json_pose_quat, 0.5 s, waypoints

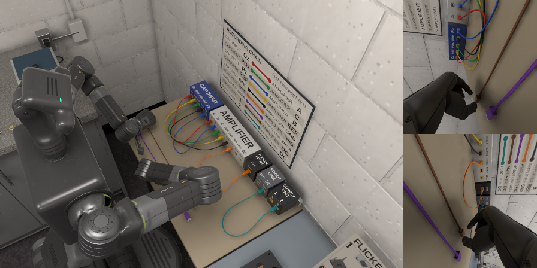R 332 -77 28, 7 -71 -70, 100 2 7, 10, tips 15 29 124, 15 65 125, 7 43 74, -10 40 66, -21 39 60. L 331 373 28, 5 70 -71, -100 0 -7, 10, tips 15 -29 124, 16 -65 125, 7 -43 74, -10 -40 66, -22 -39 60. Base. Camera 80 -592 1209, 30 52 -80, 87 -49 0
{"right": {"position": [0.332, -0.077, 0.028], "rotation": [0.298, 0.655, 0.650, -0.244], "gripper": 0.010, "thumb": [0.015, 0.029, 0.124], "index": [0.015, 0.065, 0.125], "middle": [0.007, 0.043, 0.074], "ring": [-0.010, 0.040, 0.066], "little": [-0.021, 0.039, 0.060]}, "left": {"position": [0.331, 0.373, 0.028], "rotation": [0.292, -0.664, 0.643, 0.247], "gripper": 0.010, "thumb": [0.015, -0.029, 0.124], "index": [0.016, -0.065, 0.125], "middle": [0.007, -0.043, 0.074], "ring": [-0.010, -0.040, 0.066], "little": [-0.022, -0.039, 0.060]}, "base": [0.000, 0.000, 0.000]}

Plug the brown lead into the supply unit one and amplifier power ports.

{"right": {"position": [0.331, -0.077, 0.010], "rotation": [0.297, 0.653, 0.654, -0.240], "gripper": 0.001, "thumb": [0.015, 0.035, 0.124], "index": [0.016, 0.058, 0.126], "little": [-0.021, 0.039, 0.059]}, "left": {"position": [0.331, 0.372, 0.010], "rotation": [0.294, -0.666, 0.639, 0.249], "gripper": 0.002, "thumb": [0.015, -0.034, 0.125], "index": [0.016, -0.058, 0.126], "middle": [0.007, -0.043, 0.073]}}
